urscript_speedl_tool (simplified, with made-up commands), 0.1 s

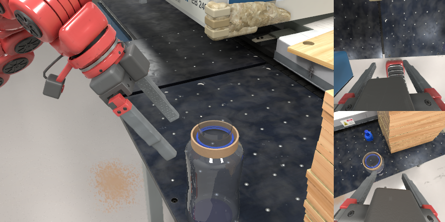R -10 315 429, 55 83 1, -7 6 -100, 74. L -89 261 960, 0 100 0, 40 0 -91, 80. Camera 1484, -2 55 84, 100 4 0

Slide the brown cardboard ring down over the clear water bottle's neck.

right: speedl(in_tool([0.003, 0.004, -0.003, 0.00, 0.00, 0.00]), a=5)
right: rq_move(1)
left: speedl(in_tool([0.000, 0.001, 0.000, 0.00, 0.00, 0.00]), a=5)
left: rq_move(0)
